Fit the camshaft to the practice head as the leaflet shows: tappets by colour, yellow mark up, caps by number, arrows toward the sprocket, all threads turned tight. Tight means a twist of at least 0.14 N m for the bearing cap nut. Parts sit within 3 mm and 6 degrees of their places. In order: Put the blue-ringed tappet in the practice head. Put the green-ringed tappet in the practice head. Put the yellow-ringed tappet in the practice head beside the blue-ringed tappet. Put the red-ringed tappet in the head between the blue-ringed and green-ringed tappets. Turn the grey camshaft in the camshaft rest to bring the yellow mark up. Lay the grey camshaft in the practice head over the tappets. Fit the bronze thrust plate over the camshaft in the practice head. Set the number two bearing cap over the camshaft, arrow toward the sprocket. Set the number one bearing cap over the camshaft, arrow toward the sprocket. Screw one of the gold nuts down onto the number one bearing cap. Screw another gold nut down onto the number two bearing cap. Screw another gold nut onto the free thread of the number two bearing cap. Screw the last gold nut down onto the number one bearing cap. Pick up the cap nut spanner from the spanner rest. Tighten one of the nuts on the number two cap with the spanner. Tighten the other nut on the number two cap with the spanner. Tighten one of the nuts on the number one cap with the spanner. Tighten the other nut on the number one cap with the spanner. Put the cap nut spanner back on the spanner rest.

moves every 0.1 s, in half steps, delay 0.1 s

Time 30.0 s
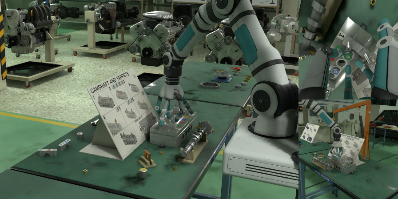C517 R526644663500600500423500564041t500471646i604467636m516523646r484523646l395466636e570519597

R495416473504498506500m501500501l494498495
R486428441513494511500i504498496
R477448408519490518500l499500499
R470472386520488520500i501500499
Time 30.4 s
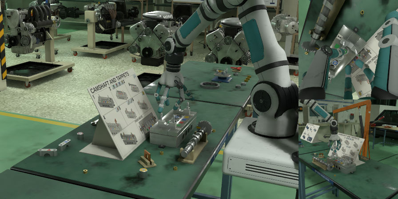C517 R523629654493600507422491562042t500471646i612463630m517523647r483523646l388464630e576511585

R469490377518488520500l499500499
R469502377513488516500
R469508377508488512500l497499497
R465514380502488507500
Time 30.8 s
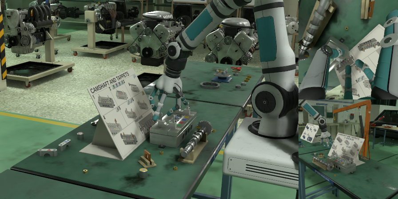C517 R516627628480596518419473552042t500471646i613463629m517523647r483523646l389464631e586503565

R465520380496488500500
R464528384490486492500
R464536384488486487500
R463540386485488482500
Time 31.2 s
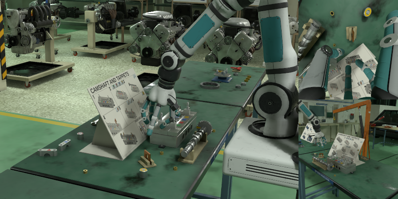C517 R508632603480597514414476545042t500471646i613463629m517523647r483523646l388464630e587502559

R465544389485488477500
R467552398485490477500
R473560413484492479500
R483562447488494485500
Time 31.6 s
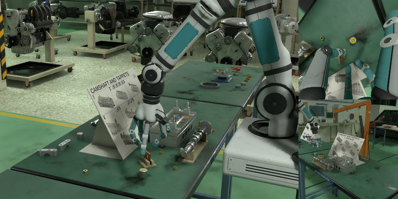C517 R501642579495600504408494540042t500471646i613463629m517523647r483523646l388464630e574505559

R493556478
R500534496
hold
R502500501
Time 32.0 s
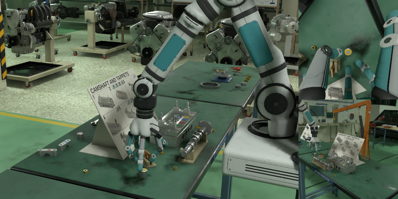C517 R500652574500600500408500538042t500471646i613463629m517523647r483523646l388464630e562510560

hold
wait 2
R503498503
hold
hold
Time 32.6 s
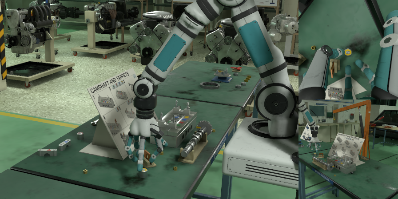C517 R500652574500600500408500538042t500471646i613463629m517523647r483523646l388464630e562510560

hold
R504514501
R504530501
R504538501
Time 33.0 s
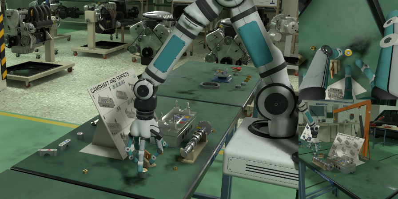C517 R500655574500600500408500538042t500471646i613463629m517523647r483523646l388464630e561510560

R502536501
R502532501
R502526501
R504516501
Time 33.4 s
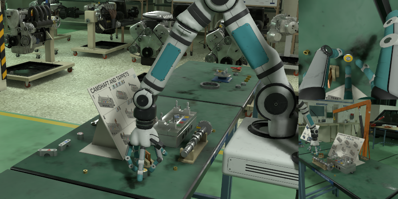C517 R500662574500600500408500538042t500471646i613463629m517523647r483523646l388464630e555514562

hold
hold
hold
Rt500501501m498498500r500499501l499499499
Rt500504501m496495500r502497501
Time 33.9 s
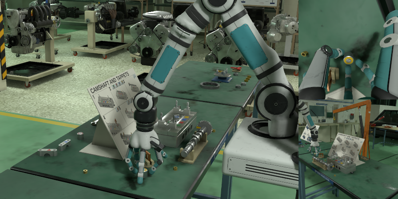C517 R500664574500600500408500538042t500471646i613463629m517523647r483523646l388464630e553515562

Rt500508500m495493500r505494500
Rt500508500m496495500r505494500l499500499
Rt500506500m496495500r504495500
Rt500505500m497496500r503495500
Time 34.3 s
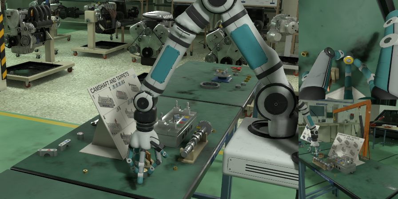C517 R500664574500600500408500538029t500478647i613463629m513518647r487519647l388463630e553515562

Rt500507496i498501502m496494496r504495496l501500500
Rt500513492i494502505m492489492r507490493l503501502
R502494501t500514491m492489492l505502505
R502472501t500514492i494502505r507490494l505502504
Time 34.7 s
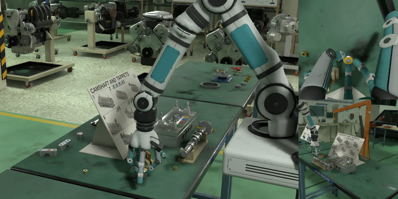C517 R500664574500600500408500538023t500480646i611464631m511516647r489516646l392465633e553515562

R503446503t500517490i494502505m491487491r509488492l504501503
R506424513501498503500i494502505l504501503
R512414526503498503500t500517490i494502504m490486491l505502504
R519418552505498508500i494502504l504501503
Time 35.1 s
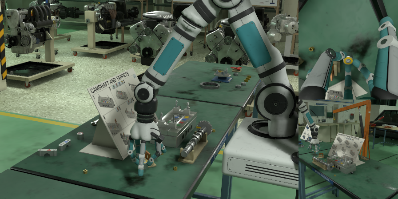C517 R500654575499600500407499538022t500481646i603467637m511515646r489515646l397467638e561510561

R528430579510496514500t500519488i493502504m489485490r511486490l501500501
R535444601513494516500t500520487i493502504m489484489
R538454610515494516500i494502504
R540462615516496514500i494502503
